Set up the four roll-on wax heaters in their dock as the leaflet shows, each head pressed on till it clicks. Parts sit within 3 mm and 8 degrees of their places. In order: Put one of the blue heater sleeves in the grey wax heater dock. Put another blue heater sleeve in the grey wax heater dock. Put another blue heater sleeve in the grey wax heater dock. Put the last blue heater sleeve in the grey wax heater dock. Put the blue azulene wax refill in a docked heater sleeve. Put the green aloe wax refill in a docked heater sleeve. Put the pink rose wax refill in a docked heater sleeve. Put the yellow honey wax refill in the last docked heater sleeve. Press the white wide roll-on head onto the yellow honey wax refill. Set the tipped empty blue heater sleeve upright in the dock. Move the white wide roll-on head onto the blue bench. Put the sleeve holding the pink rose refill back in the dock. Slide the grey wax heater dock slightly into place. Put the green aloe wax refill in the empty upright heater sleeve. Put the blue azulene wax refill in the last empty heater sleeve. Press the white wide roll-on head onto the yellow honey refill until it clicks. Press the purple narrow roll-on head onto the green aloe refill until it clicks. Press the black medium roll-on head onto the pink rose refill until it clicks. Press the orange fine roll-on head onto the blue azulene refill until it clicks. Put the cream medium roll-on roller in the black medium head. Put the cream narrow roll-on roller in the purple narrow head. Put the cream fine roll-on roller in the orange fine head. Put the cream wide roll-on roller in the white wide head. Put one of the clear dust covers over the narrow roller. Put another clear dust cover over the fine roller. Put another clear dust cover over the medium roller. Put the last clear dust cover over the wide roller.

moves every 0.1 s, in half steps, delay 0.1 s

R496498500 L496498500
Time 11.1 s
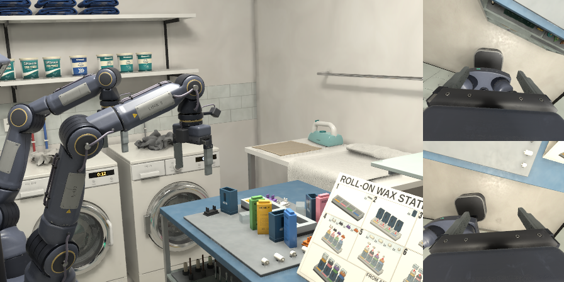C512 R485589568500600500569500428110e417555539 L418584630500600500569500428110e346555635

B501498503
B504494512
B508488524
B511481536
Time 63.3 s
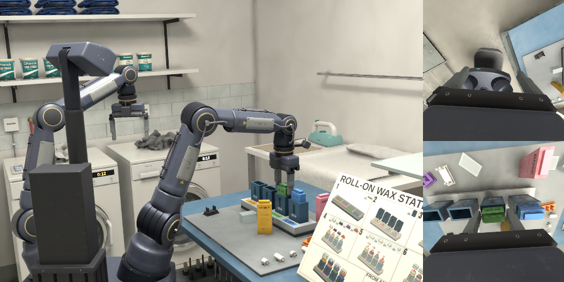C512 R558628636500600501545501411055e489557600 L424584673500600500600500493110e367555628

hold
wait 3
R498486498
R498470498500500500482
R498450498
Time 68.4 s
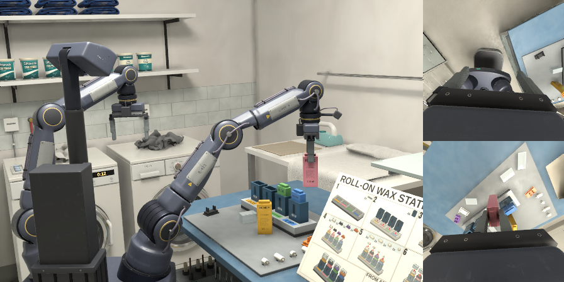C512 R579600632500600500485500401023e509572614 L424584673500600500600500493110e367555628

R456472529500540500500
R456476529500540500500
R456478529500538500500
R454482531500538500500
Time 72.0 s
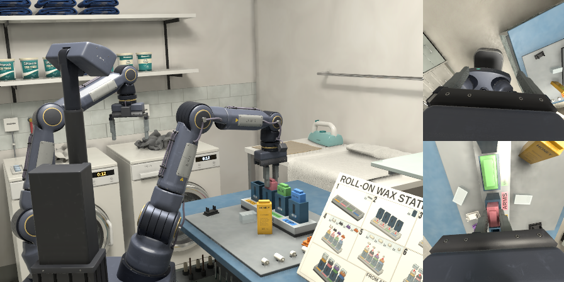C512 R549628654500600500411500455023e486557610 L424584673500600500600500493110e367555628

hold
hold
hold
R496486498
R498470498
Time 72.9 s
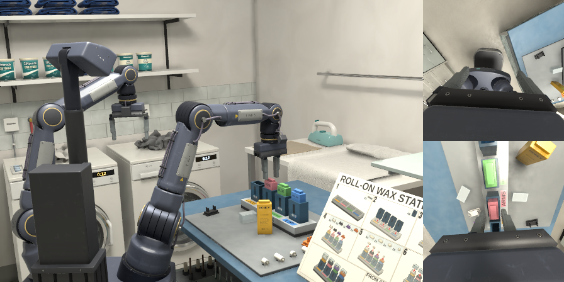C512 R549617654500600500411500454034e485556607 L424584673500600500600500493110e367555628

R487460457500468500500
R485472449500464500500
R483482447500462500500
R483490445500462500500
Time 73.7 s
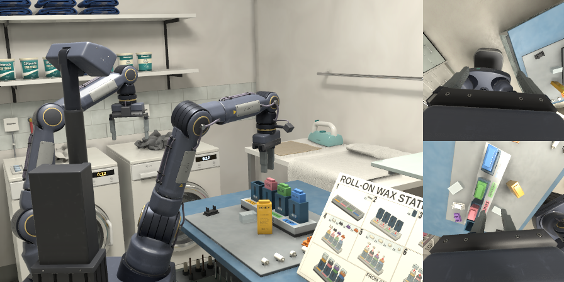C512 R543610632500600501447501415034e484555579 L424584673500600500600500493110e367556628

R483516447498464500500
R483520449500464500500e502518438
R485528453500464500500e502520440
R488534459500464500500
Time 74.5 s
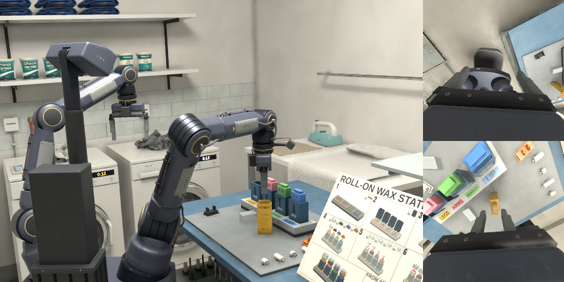C512 R539624615500600500493500400034e484561559 L424584673500600500600500493110e367556628

R498510498500500500500
R498502498
hold
hold
hold
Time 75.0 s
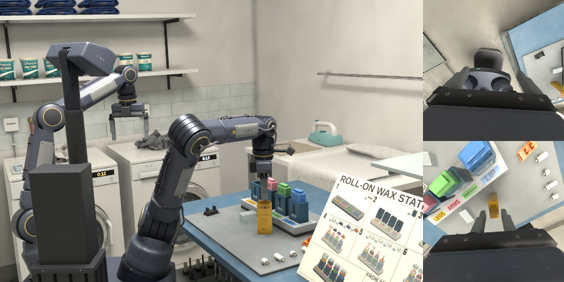C512 R539626615500600500493500400034e484561559 L424584673500600500600500493110e367555628

R498506498
R498516498
R498528498
R496536498
R496530498
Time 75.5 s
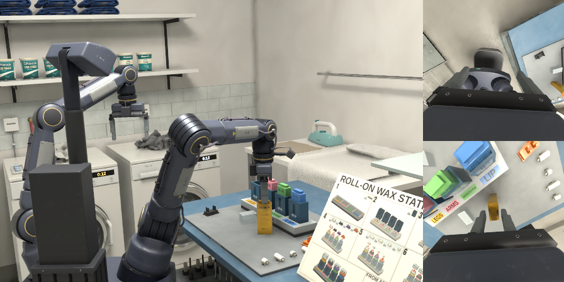C512 R539631615500600500493500400034e484561560 L424584673500600500600500493110e367555628

R498518498500502500486e506502500
R498508498
R498502498
hold
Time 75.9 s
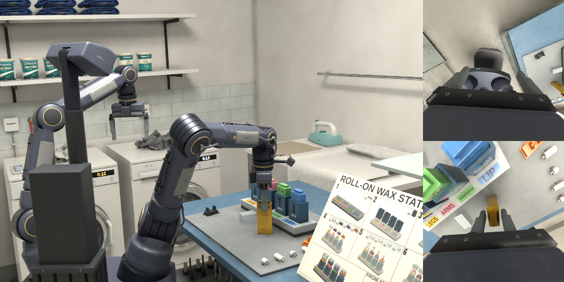C512 R539635615500600500492500400024e484561560 L424584673500600500600500493110e367555628

hold
hold
R498500498500500500495
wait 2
R498488498
R498474500
R498450504500504500500
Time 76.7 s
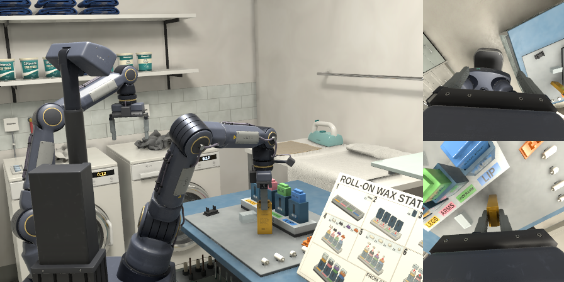C512 R539634615500600500492500400023e484561560 L424584673500600500600500494110e367555628

R498430508500512500500
R497420520500524500500
R498418532500532500500
R499420544500536500500
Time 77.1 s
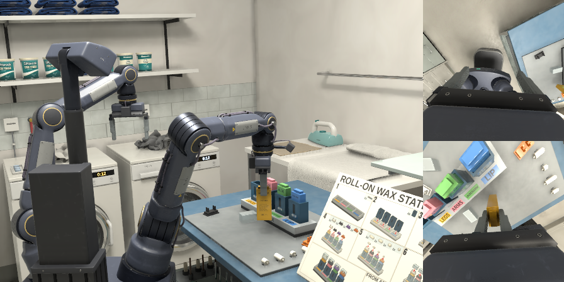C512 R539621617500600500483500401023e483560562 L424584673500600500600500493110e367555628

R499428554500536500500
R500436562500536500500
R500442568500536500500
R500452570500536498500
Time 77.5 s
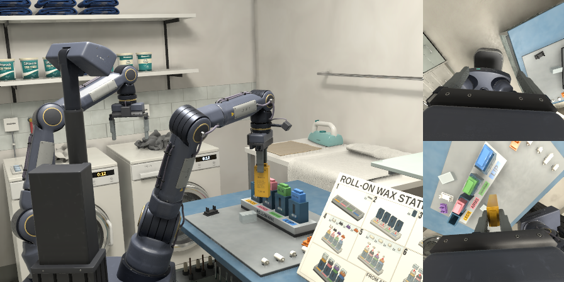C512 R539604631499600500454499411023e484555579 L424584673500600500600500493110e367555628

R501458576500536498500
R501466578502536500500
R501472582502536500500
R501482582500536500500
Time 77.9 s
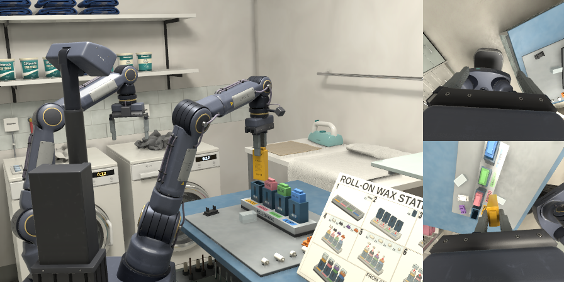C512 R539596648500600500432500427023e484555598 L424584673500600500600500493110e367555628

R501494586500536500500
R503512582500534498500
R500528572500532498500
R499542550502524500500
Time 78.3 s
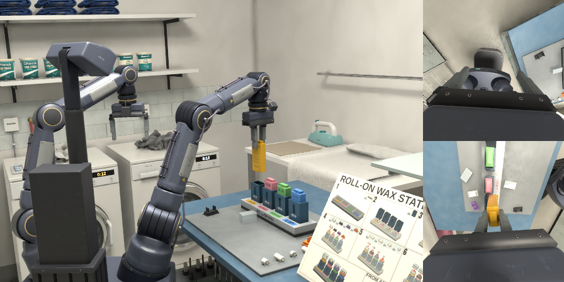C512 R540596666500600499415500448023e485558616 L424584673500600500600500493110e367555628

R500548526502512500500
R498538508502506500500
R498524500
R498508496
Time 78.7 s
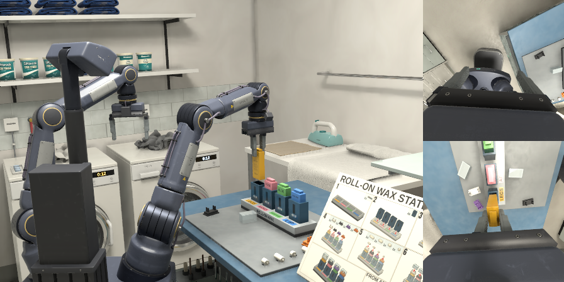C512 R540606672500600500410500456023e485559617 L424584673500600500600500493110e367555628

hold
hold
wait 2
R498504498
R498514498
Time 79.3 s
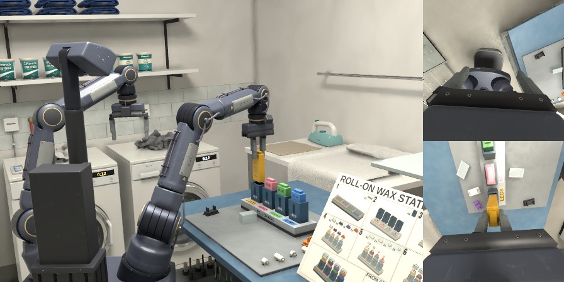C512 R540607672500600500410500456023e485559617 L424584673500600500600500494110e367555628

R498524498e494500504
R498532498
R498548498
R498562498
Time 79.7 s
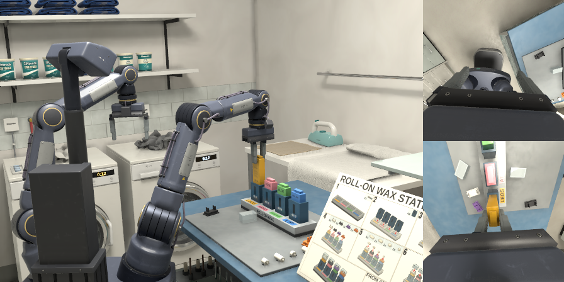C512 R540612672500600500410500456023e484559617 L424584673500600500600500494110e367556628

R498560498
R498552498
R498536498
R498520498
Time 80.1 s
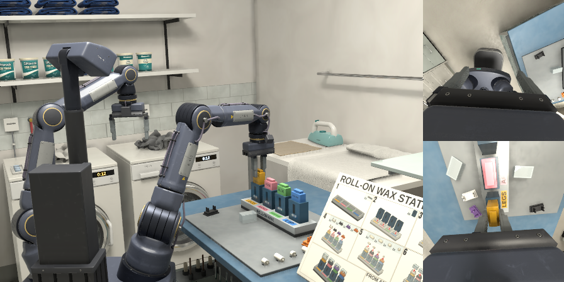C512 R541627672500600500410500456023e485559617 L424584673500600500600500493110e367556628

hold
hold
hold
R496498498500498500511
hold
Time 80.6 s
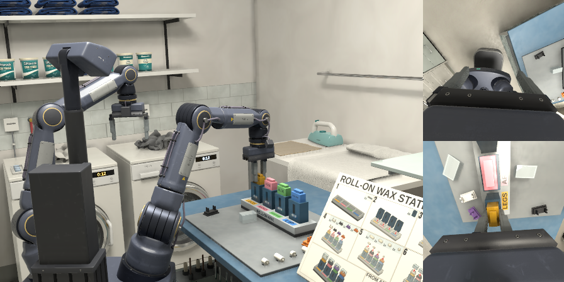C512 R540628672500600500410500455023e485559617 L424584673500600500600500493110e367556628

R498498498500500500500
hold
hold
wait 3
R498488498
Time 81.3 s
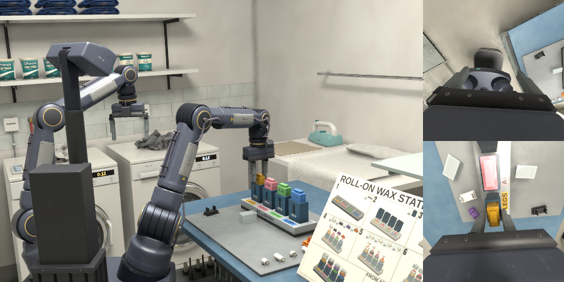C512 R540628672500600500410500455034e485559618 L424584673500600500600500493110e367556628

R498476498500500500526
R498456498
R498444498
R508442502500496500500
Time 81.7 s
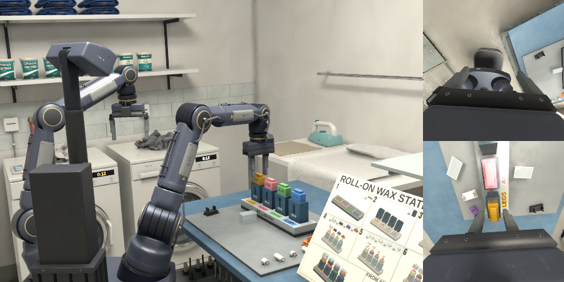C512 R541620672500600500410500455056e485558617 L424584673500600500600500493110e367556628

R522450505500492500500
R549468513500488500500
R571490518500484498500
R577518519500480498500
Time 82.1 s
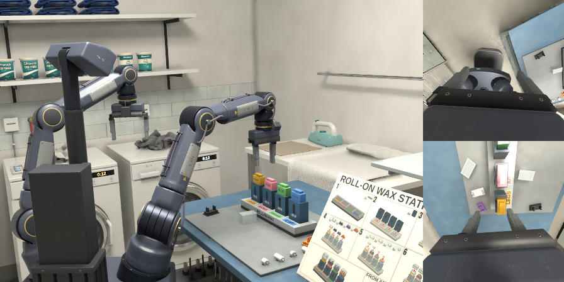C512 R550613675500600500415500448060e490564626 L424584673500600500600500493110e367556628

R571542516500480500500
R551566511500482500500
R526580506500486500500
R510588501
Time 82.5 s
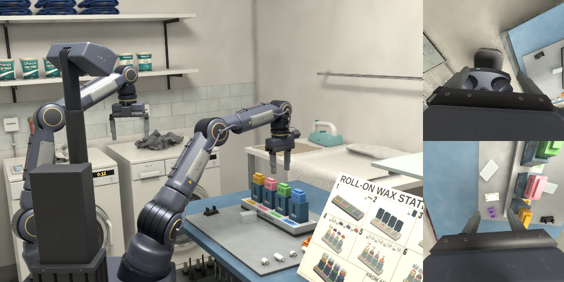C512 R562624678500600499422499438060e498573633 L424584673500600500600500493110e367555628

R502588498502498498500
R498576498
R496558498
R498538498
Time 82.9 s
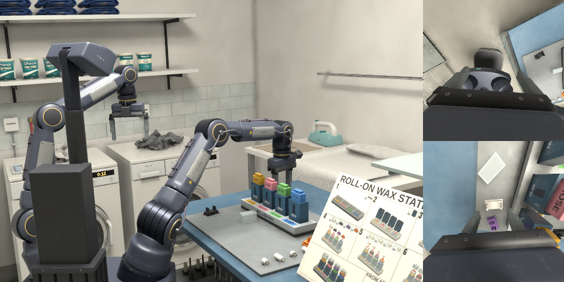C512 R563644678500600500423500436060e498574634 L424584673500600500600500493110e367555628

R498522498
R498508498
hold
hold
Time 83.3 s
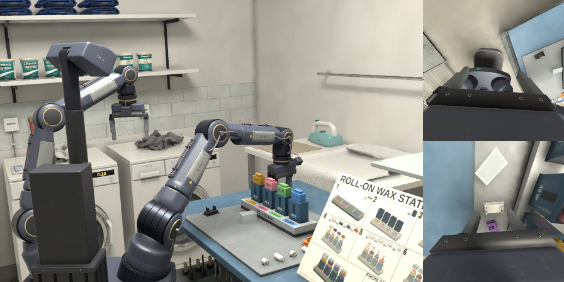C512 R563647678500600500423500436060e498575634 L424584673500600500600500493110e367555628

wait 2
R498506498
R498514498
R498524498
R498528496500502500500
R496524496
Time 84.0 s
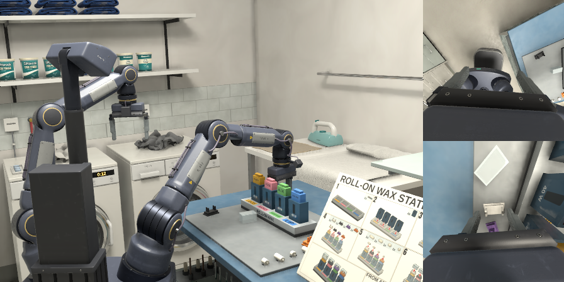C512 R563651678500600500423500436060e499575635 L424584673500600500600500493110e367555628

R496516496500500500483
R498506498
R500502498
R498498498
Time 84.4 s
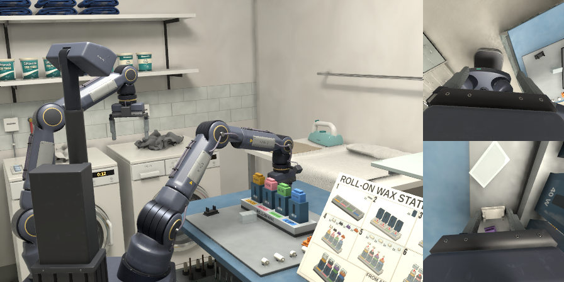C512 R562655678500600500423500437047e499576636 L424584673500600500600500493110e367555628

R498498498500500500493
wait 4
R498488498
R498474498
R498454498500496500500
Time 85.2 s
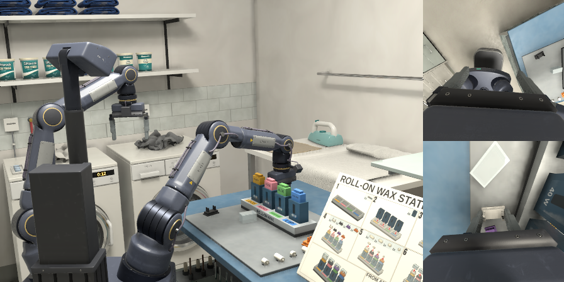C512 R562653678500600500423500437047e499576635 L424584673500600500600500493110e367555628

R496440498500492500500
R496438498500480500500
R496448498500470500500
R496454496500466500500
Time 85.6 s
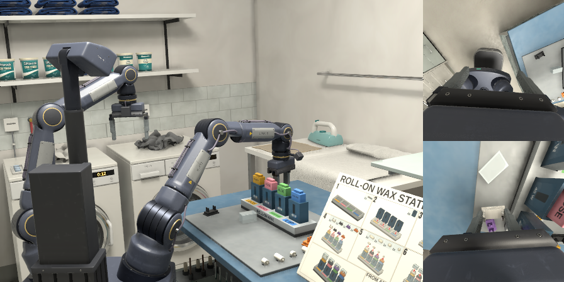C512 R562641678500600500430500428047e498574633 L424584673500600500600500493110e367555628

R492456496500464500500
R490454497500464500500
R490452497500464500500
R488454497500464500500
